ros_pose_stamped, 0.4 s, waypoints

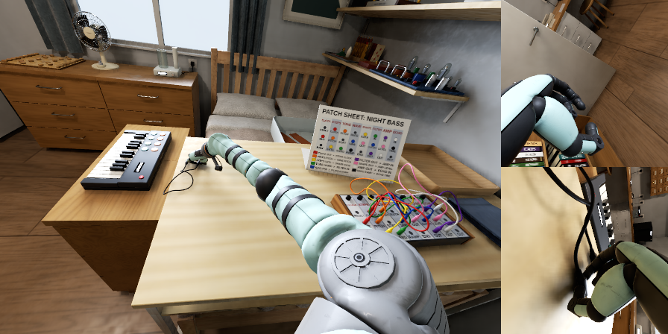R 727 -405 800, 37 -32 -87, 67 74 1, 4, tips 15 27 90, 15 51 91, 5 36 62. L 455 532 1008, -12 12 -98, -71 -70 0, 12, tips 14 -22 91, 14 -57 91, 5 -37 62. Base. Head -45 32. Camera 151 -63 1331, 49 -61 -62, -70 -70 13
right_pose: {position: {x: 0.7271, y: -0.4054, z: 0.8004}, orientation: {x: 0.347, y: 0.903, z: -0.088, w: 0.239}}
right_gripper: {position: 0.0041}
right_thumb: {thumb_x: 0.0145, thumb_y: 0.0270, thumb_z: 0.0904}
right_index: {index_x: 0.0150, index_y: 0.0509, index_z: 0.0913}
right_middle: {middle_x: 0.0054, middle_y: 0.0364, middle_z: 0.0620}
left_pose: {position: {x: 0.4546, y: 0.5318, z: 1.0080}, orientation: {x: -0.919, y: 0.384, z: 0.081, w: 0.032}}
left_gripper: {position: 0.0124}
left_thumb: {thumb_x: 0.0143, thumb_y: -0.0218, thumb_z: 0.0907}
left_index: {index_x: 0.0143, index_y: -0.0567, index_z: 0.0912}
left_middle: {middle_x: 0.0053, middle_y: -0.0369, middle_z: 0.0624}
base: {forward: 0.0000, left: 0.0000, turn_left: 0.000}
head: {pan: -0.792, tilt: 0.552}

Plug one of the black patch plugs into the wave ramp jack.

right_pose: {position: {x: 0.7274, y: -0.4054, z: 0.7996}, orientation: {x: 0.347, y: 0.903, z: -0.088, w: 0.239}}
right_gripper: {position: 0.0025}
right_thumb: {thumb_x: 0.0150, thumb_y: 0.0287, thumb_z: 0.0889}
right_index: {index_x: 0.0157, index_y: 0.0460, index_z: 0.0900}
right_middle: {middle_x: 0.0054, middle_y: 0.0366, middle_z: 0.0617}
left_pose: {position: {x: 0.4548, y: 0.5317, z: 1.0080}, orientation: {x: -0.919, y: 0.384, z: 0.081, w: 0.032}}
left_gripper: {position: 0.0125}
left_thumb: {thumb_x: 0.0145, thumb_y: -0.0215, thumb_z: 0.0901}
left_index: {index_x: 0.0142, index_y: -0.0565, index_z: 0.0912}
left_middle: {middle_x: 0.0055, middle_y: -0.0370, middle_z: 0.0632}
base: {forward: 0.0001, left: 0.0002, turn_left: 0.001}
head: {pan: -0.790, tilt: 0.553}
